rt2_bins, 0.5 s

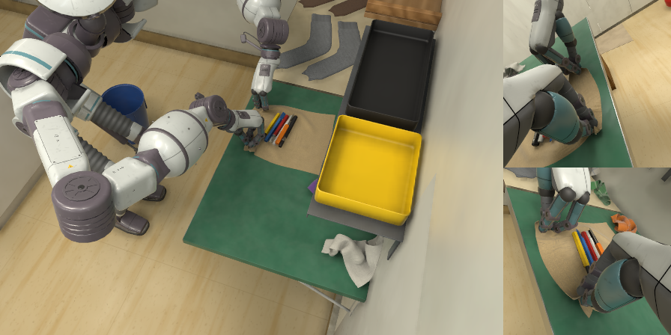R 634 -1 825, 4 4 -100, 74 67 5, 0, tips 18 51 154, 30 61 154, 4 59 153. L 621 164 820, 2 -3 -100, -16 99 -3, 0, tips 18 -55 152, 31 -60 154, 4 -58 153. Base. Camera 931 -805 1918, -19 53 -83, 95 32 -1

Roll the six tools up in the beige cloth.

0 129 128 133 128 128 128 255 128 128 128 128 128 128 128 128 128 131 128 136 128 128 128 255 128 129 128 128 128 128 128 128 128 128 128 128
